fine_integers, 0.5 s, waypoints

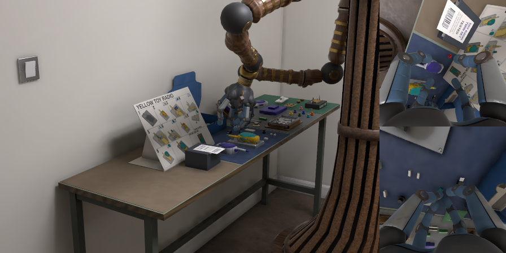R 528 -2 41, 13 -6 -99, 89 -43 14, 5, tips 0 -13 179, 25 0 178, 0 12 179, -25 0 179. L 391 353 168, 33 12 -94, 22 96 20, 80, tips 0 50 179, 50 0 179, 0 -50 179, -50 0 179. Base. Camera -689 2228 783, 54 -79 -28, -83 -56 -1
52795,-216,4098,25563,16132,1138,469,0,-1252,17920,2533,-14,17833,37,1177,17873,-2527,-1,17892,39072,35326,16758,3577,27912,2326,7980,0,4974,17887,4958,38,17892,-9,-4965,17898,-4969,-20,17887,0,0,0

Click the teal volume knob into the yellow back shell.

52177,288,3045,23500,17780,2148,506,0,-1331,17984,2547,-7,17830,37,1208,17954,-2564,-1,17909,39072,35328,16760,3576,27914,2323,7946,0,4902,17878,4931,55,17885,-11,-4936,17890,-4978,-14,17881,0,0,0
